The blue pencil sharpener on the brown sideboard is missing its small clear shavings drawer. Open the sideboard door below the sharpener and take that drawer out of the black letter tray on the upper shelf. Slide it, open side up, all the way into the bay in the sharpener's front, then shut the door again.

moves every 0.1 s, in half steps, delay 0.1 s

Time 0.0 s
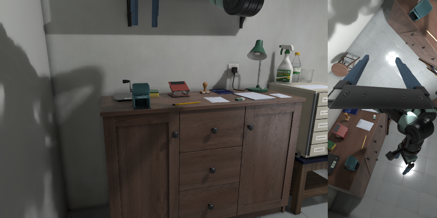C513 R485475441496600504561499579080e522428503

hold
R489512507493502508500
R471530520481508519500
R456548534472514527500
R444560546465518535500e584598565
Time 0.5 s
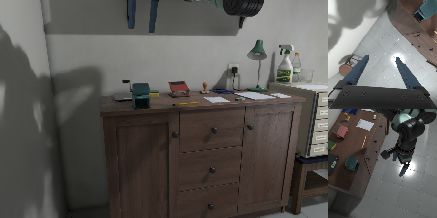C513 R480482445484598492565517574080e529438511

R438568549462524540500
R437568550463530541500
R440568552467538539500
R441568555469546535500
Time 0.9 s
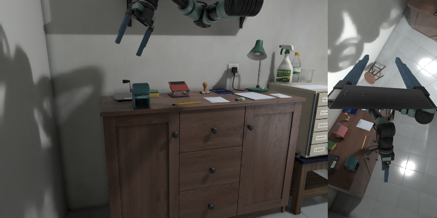C513 R466497456452584474569554549080e550465520

R443568555470552531500
R448568555470558526500
R453564554470566522500
R460558551469572516500
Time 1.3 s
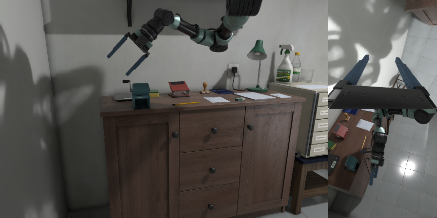C513 R454511468427566483567574503080e564490514

R468554549467576512500
R478548548467580508500
R488542547465584504500
R496536542463586503500
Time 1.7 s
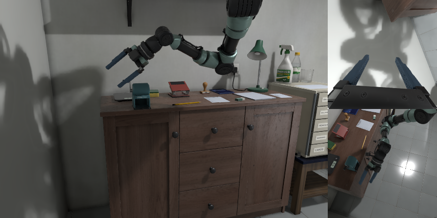C513 R449521478421560513547572449080e563512497

R507530539460584504500
R519526538460584504472
R529524537459584506500
R538522535459582510500
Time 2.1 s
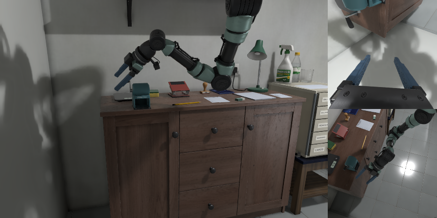C513 R452527487436566540499551414057e555524479

R546520535459580513500
R555518536460578516500
R568518539461578518500
R581520540461578521500
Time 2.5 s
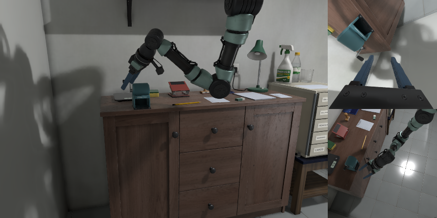C513 R465531495456574550443520421052e553528466

R589520542467574520500
R596520542475566515500
R601522542483556508500
R599524541491544504500e495494385
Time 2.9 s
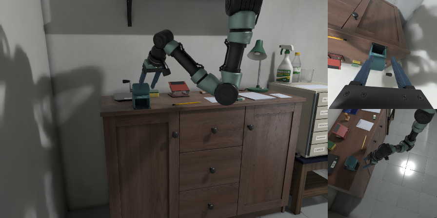C513 R485536504473581552410497457052e556531445

R597530540496532500500e494486391
R595536539499522497500e497482405
R588548537503512495500e502480419
R577560535506506494500e507478431
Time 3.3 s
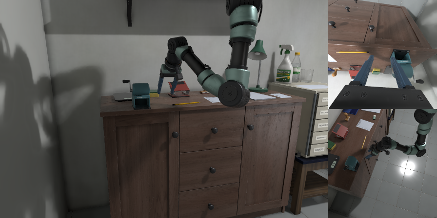C513 R506544513483582555403497475052e556527424

R558562528506502494500e507482450
R535554519e505488468
R515534509
R505512503
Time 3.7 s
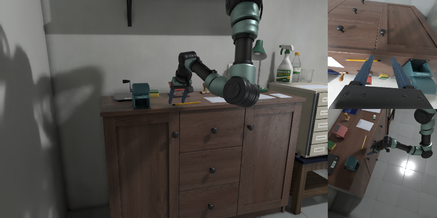C513 R515556517486581557403500476052e557525416

hold
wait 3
R499500502
hold
R497500501
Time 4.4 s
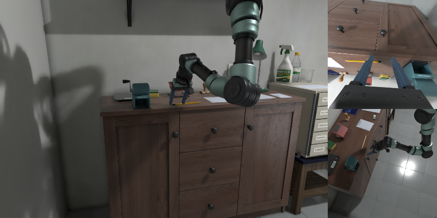C513 R515556517486581557403500476052e557525416

hold
hold
hold
R502504501
R502518501e501518498
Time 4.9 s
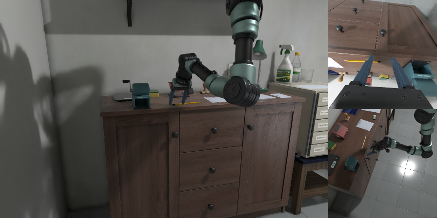C513 R515556517486581557403500476052e557525416

R500536500e501536498
R498544499e501542498
R498542499e501538498
R500536500e500538500
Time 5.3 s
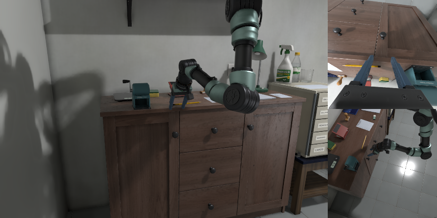C513 R515563517486581557403500476052e557531416

R500522500e499530502
R500506500e499514502
hold
hold
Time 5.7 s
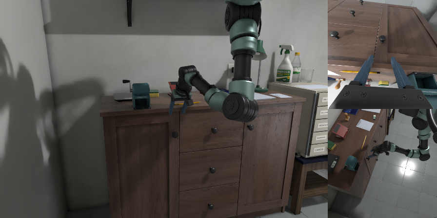C513 R515568517486581557403500476052e557537416

hold
R500504500
R502522501
R501542503
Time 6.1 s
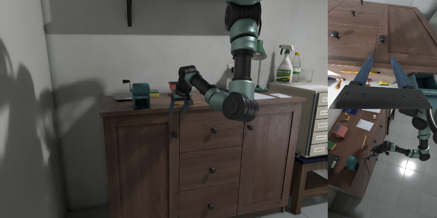C513 R515570517486581557403500476052e557536416

R500564504502500501500
R500578507
R500578507503500499500
R500570507
